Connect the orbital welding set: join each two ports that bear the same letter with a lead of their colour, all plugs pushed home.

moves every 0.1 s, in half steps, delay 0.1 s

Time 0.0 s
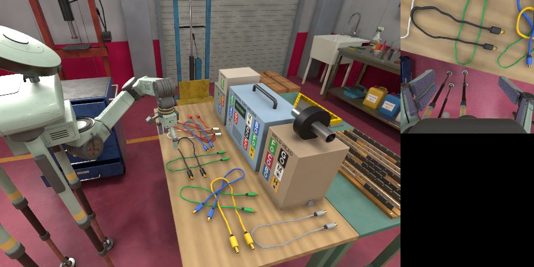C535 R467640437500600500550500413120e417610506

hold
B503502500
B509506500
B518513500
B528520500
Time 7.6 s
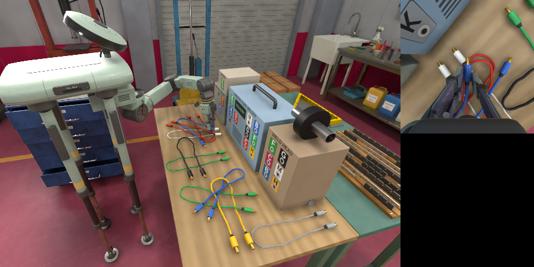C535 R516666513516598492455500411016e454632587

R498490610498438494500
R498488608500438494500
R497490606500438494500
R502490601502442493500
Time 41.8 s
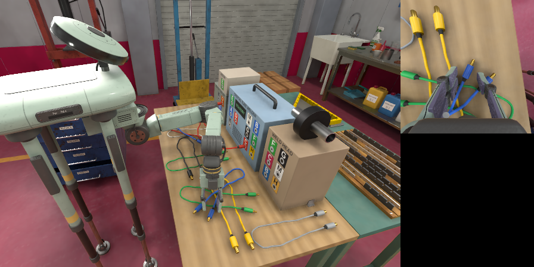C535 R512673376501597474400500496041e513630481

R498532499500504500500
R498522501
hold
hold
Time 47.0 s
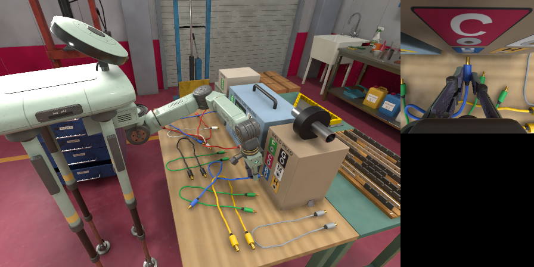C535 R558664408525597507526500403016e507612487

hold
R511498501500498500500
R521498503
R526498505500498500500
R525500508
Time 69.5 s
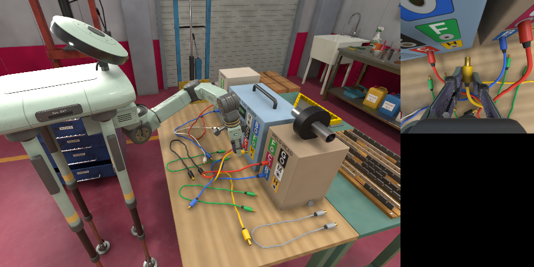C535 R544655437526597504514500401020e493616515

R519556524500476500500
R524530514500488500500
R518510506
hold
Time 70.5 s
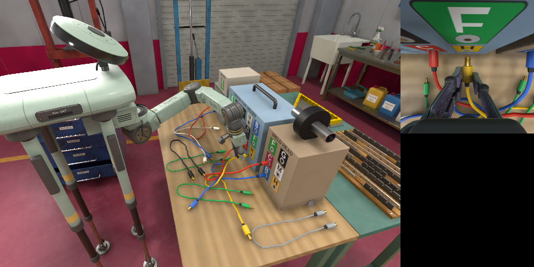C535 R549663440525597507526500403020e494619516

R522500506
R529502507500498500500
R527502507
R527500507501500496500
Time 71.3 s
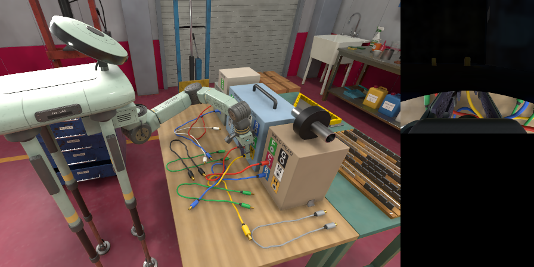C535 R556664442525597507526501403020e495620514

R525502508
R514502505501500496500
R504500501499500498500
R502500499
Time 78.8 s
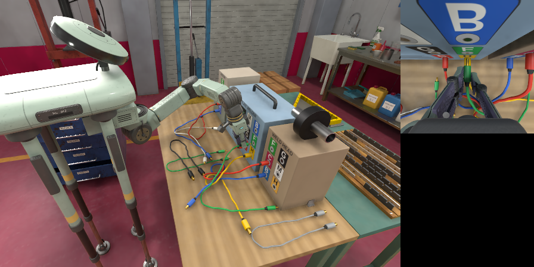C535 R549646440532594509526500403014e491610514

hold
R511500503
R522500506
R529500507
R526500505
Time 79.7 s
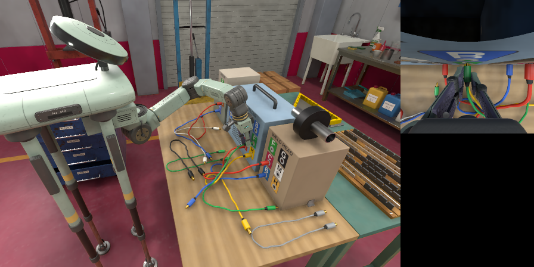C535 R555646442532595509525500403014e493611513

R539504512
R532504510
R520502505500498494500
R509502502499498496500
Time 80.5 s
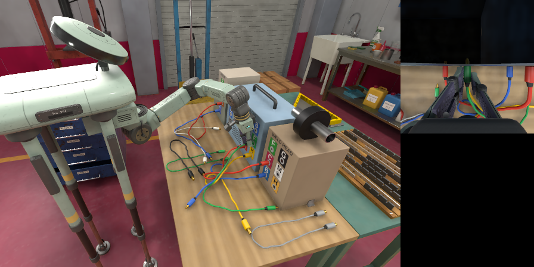C535 R556646442531595509525501403014e493612512

hold
hold
hold
R503498505499500498508
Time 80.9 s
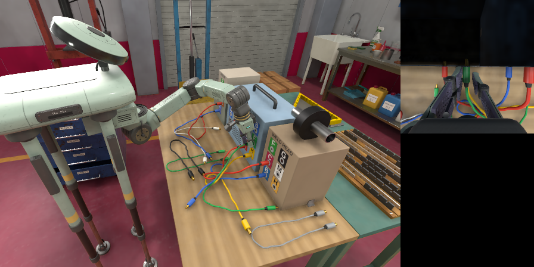C535 R556646442532594509526500403025e494612512

R497480503
R490460494
R493452465500502500500
R503464433501504502500
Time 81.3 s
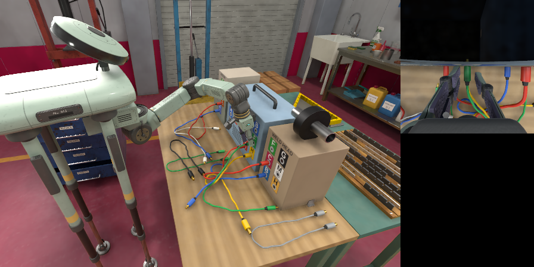C535 R555641441532594508526500403033e494608510

R515480407501504504500
R521492393499504502500
R523498386499504502500
R525502386499506502500
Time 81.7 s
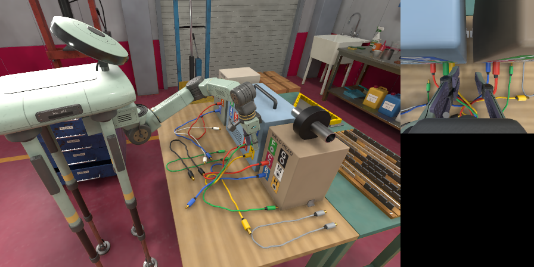C535 R559637422530595507523500403033e502605491

R526508389499506502500
R527520393499506502500
R525544400499506502500
R522568413498506501500
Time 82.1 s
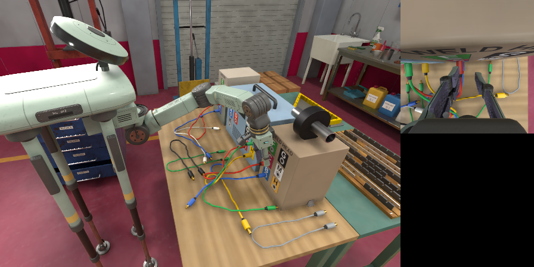C535 R564639399527596506519501402033e508607470

R518586427498504501500
R516594436498504501500
R513594449499504502500
R511590458499504502500
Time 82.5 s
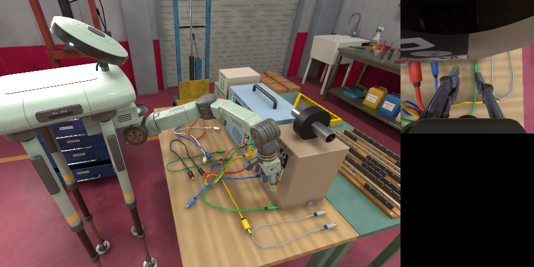C535 R568657384526596505516500401033e512616459

R507574473
R503550489
R499526498
hold
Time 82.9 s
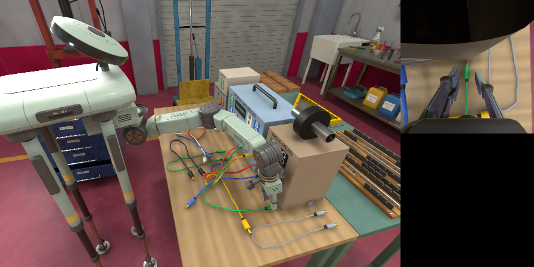C535 R569670379525597504515500401033e513621457

hold
hold
hold
R500514500e503514503
R499528502
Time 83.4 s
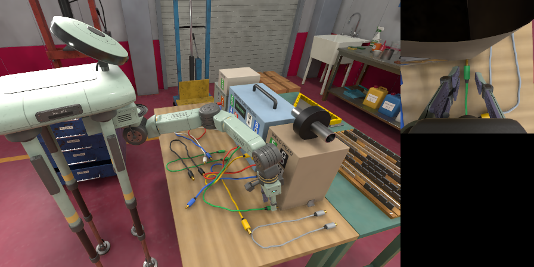C535 R569671379525597504515500401033e514622458

R499536502
R498530501
R498518501
R500506500
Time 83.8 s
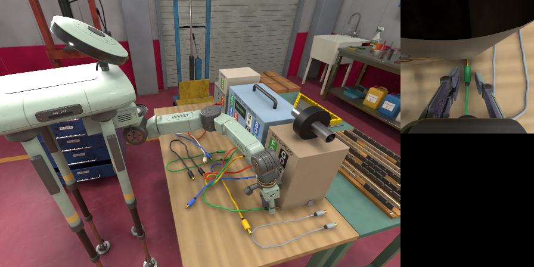C535 R569677379525597504515500401033e514625459

hold
R500504500500500500467
hold
hold
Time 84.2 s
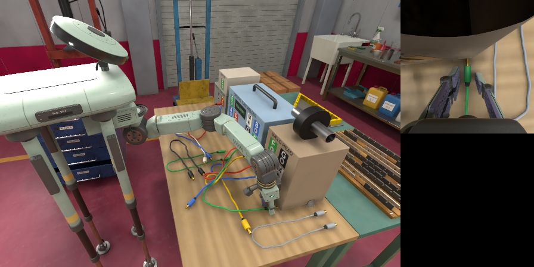C535 R569677380526597504515500401029e514625459

hold
hold
hold
hold
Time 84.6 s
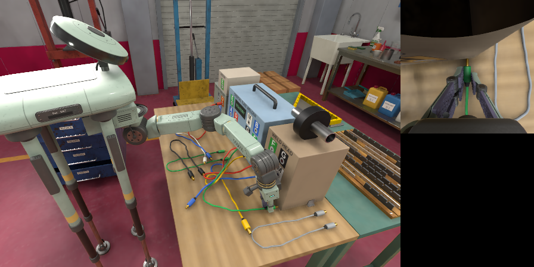C535 R569677380526597504515500401015e514625459

hold
hold
hold
R498482499
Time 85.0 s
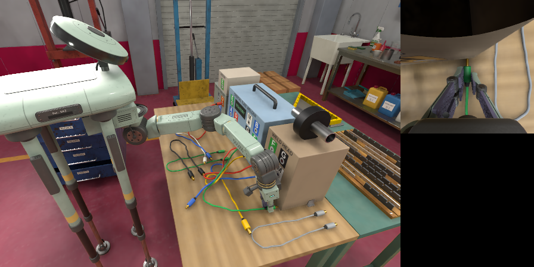C535 R569677380526597504515500401014e514625459

R493460498500498500500
R485436500500496500500
R478428502500494500500
R473424501500494500500
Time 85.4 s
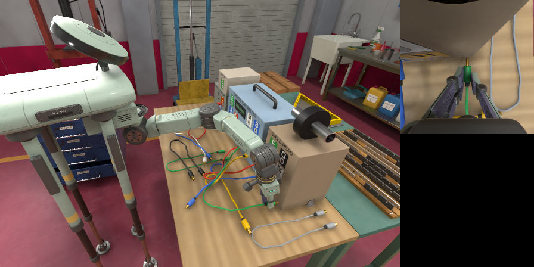C535 R566666380526597504517500402014e513619458

R473426501500494500500
R473424501500494500500
R473424501500494500500
R471424501501494502500
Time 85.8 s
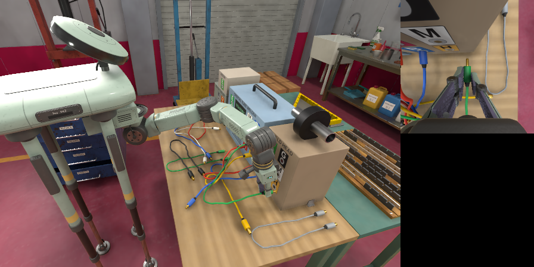C535 R560650380526596505521499402014e510611458

R474426505501494502500
R478430525502496499500
R482436550501496498500
R490450577
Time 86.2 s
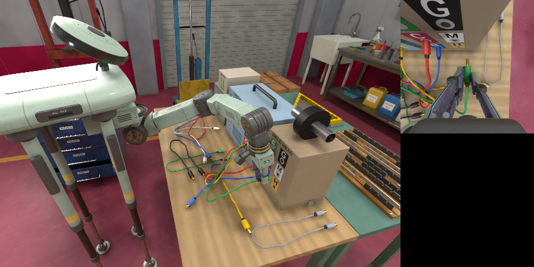C535 R555636385526596507525500403014e507603461

R496462592499500498500
R501470595
R506474585502500499500e488496565
R515486558
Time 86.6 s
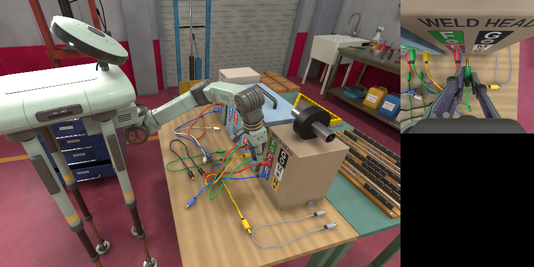C535 R555629403528596506525499403014e504601477

R524496535502500499500
R519500516
hold
hold
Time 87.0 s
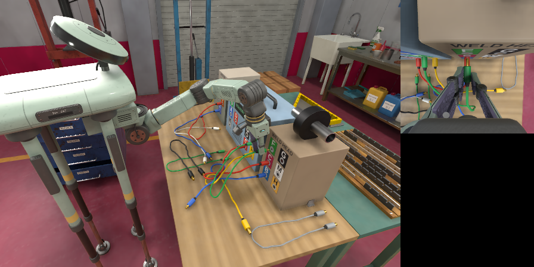C535 R558628408528596507525500403014e504601480

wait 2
R511502503500498500500
R520502505
R527502507
R525500508
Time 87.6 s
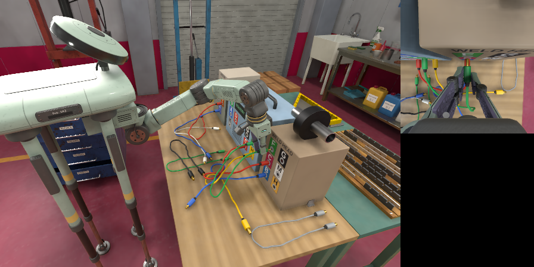C535 R561628409527596507526500403014e504601478

R527502509501500496500
R532504510502500493500
R535504514502498491500
R539504514502498491500
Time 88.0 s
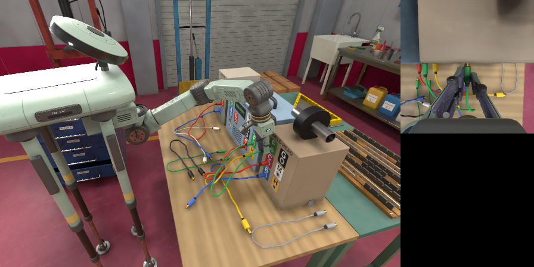C535 R564628409527596508525501403014e505602477

R539504514
R532504512
R518504506498498494500
R507502502499498498500
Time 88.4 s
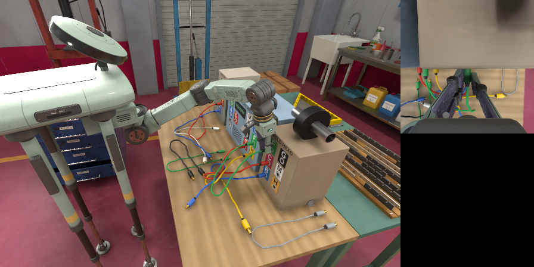C535 R565628410527596508525501403014e505602477

R504502501499498498500
hold
hold
R507502502499500498511
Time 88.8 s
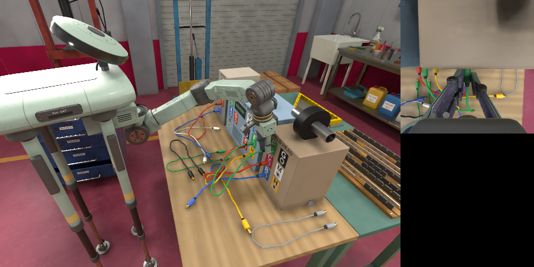C535 R565628410527596507525500403014e505602477

hold
hold
hold
R503500505500498500514
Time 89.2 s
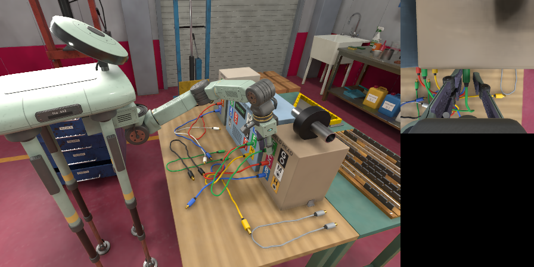C535 R565628409528596507525500403025e505602477

R499482502
R491462496500504500500
R479454475499520498500
R468464451500540500500
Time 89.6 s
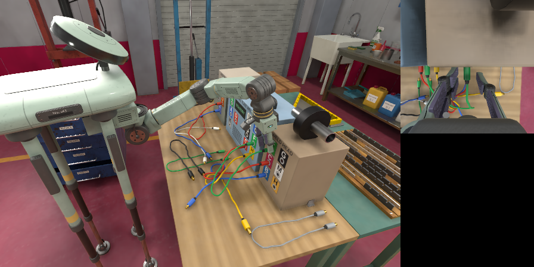C535 R563622408528596505520499402039e504599476

R462494429502554499500
R462524421501564502500
R463554425501566502500
R467572432501566502500
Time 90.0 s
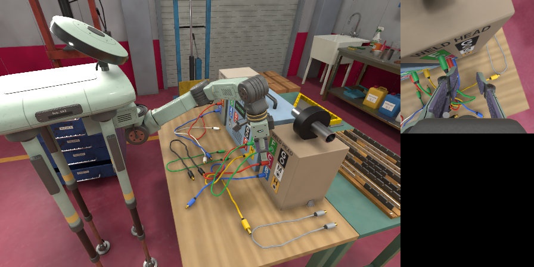C535 R555626392527596494477500403039e506602472

R471582437500566500500
R471584439499566502500
R471588439499566502500
R471586439501564502500e523566479
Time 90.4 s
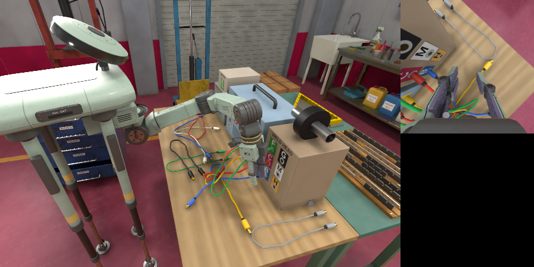C535 R549643379520596483435500424039e511614471

R471586439501564502500
R474586441501564502500
R478584450500556500500
R483578459500544500500
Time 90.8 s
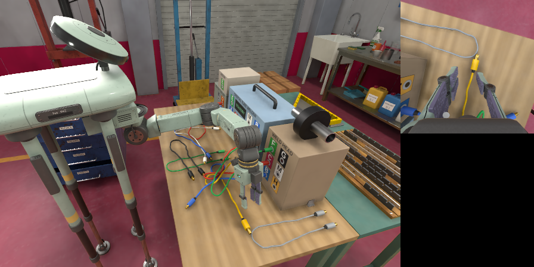C535 R544661367511597477409500459039e514627466

R489562474500528500500
R495544489e505538495
R498524499e502528501
Re501514504
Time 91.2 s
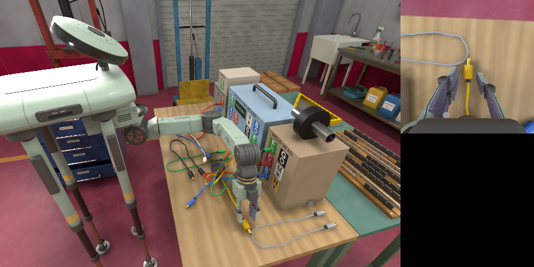C535 R542671364507597475404500471039e516634464

R501498502500500500500
R500498500
hold
hold
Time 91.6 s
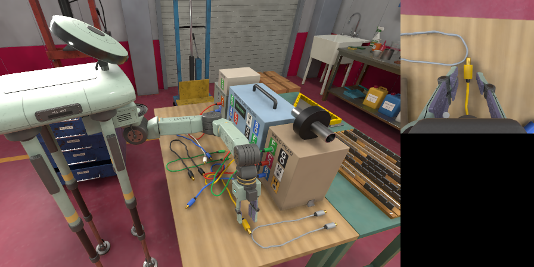C535 R543671364507597475404500471039e516634464

hold
R491512498500502500500
R484524496
R486532495500502500500
R493530498
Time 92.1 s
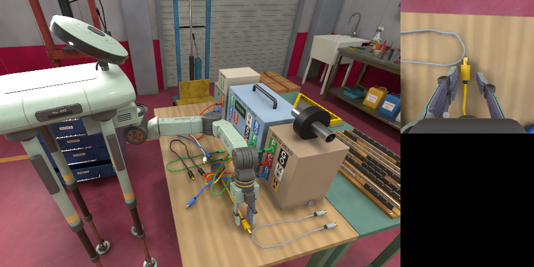C535 R540675363507597475404500472039e516636464

R498518501
R500508500
hold
R500504500500500500461
hold
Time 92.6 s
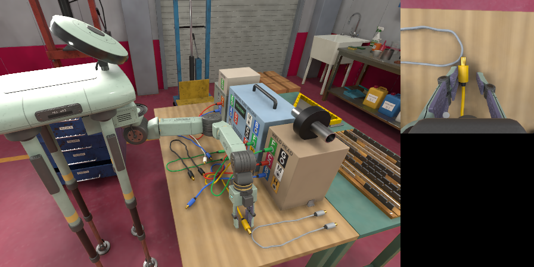C535 R540677363507597475404500472039e516637465

hold
hold
hold
hold
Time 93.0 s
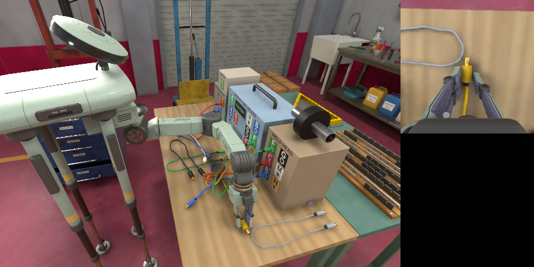C535 R540677364508597475404501472021e516637465

hold
hold
hold
hold
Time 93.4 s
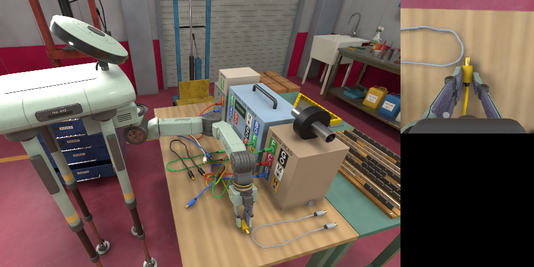C535 R540677364508597475404501472020e516637465

R501482502499496502500
R504462507499488502500
R513454519500468500500
R521462532500448500500
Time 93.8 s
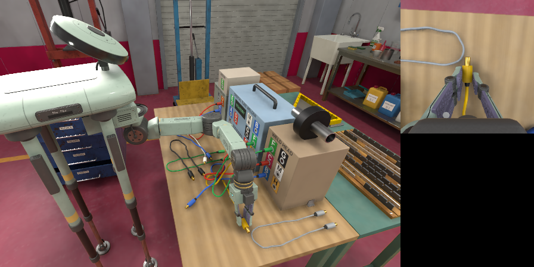C535 R541672365508597475406500466020e515634466

R525476539500436500500
R525484541500432500500
R527488540502430499500
R527488540502430499500e496482507
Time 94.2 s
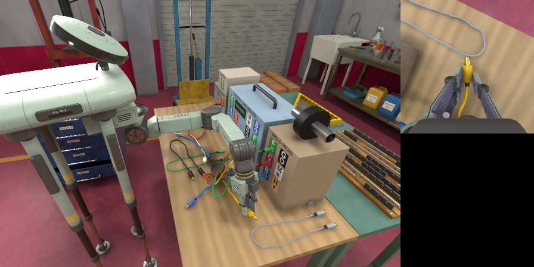C535 R546668373519597482431500428020e514628470

R527490540500432500500e497488505
R528490542500430500500
R529488540500430500500
R529488540500430500500
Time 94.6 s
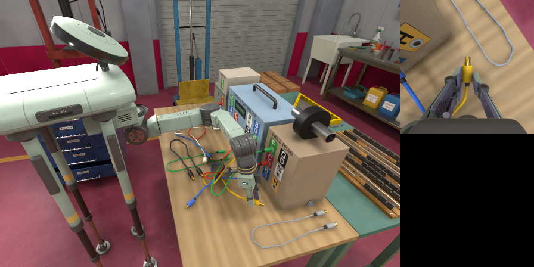C535 R552665381525597493474500404020e514625471

R531490537500434500500
R532492535500442500500
R532496527500460500500
R530500521502476499500
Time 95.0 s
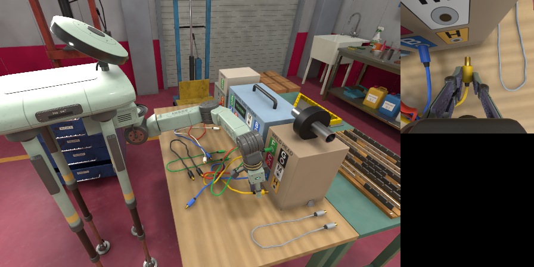C535 R558663389525597504518500402020e513622469

R522502511502488499500
R509500502500496500500
hold
hold
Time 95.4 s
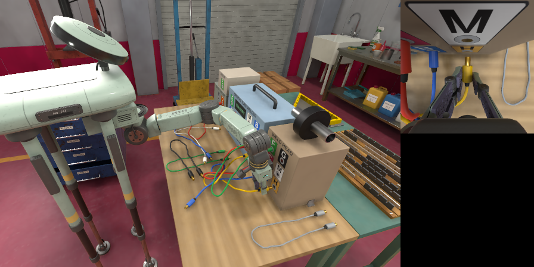C535 R562664391525597507525500403020e513622469

hold
R511500501500498500500
R522502505500496500500
R527502507
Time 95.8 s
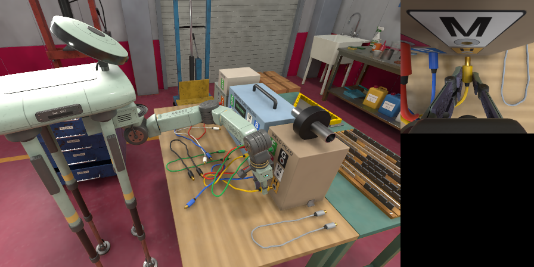C535 R564664391525597507526500404020e513622468

R527502507
R527500509499500496500
R532502510500500494500
R530502511500500494500
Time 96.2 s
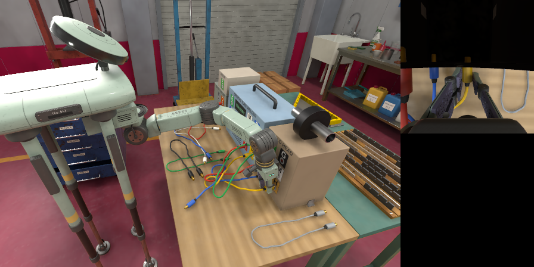C535 R568664392525596507526500404020e513622467

R535502514502498491500
R528502511
R525502510
R516502504499500496500
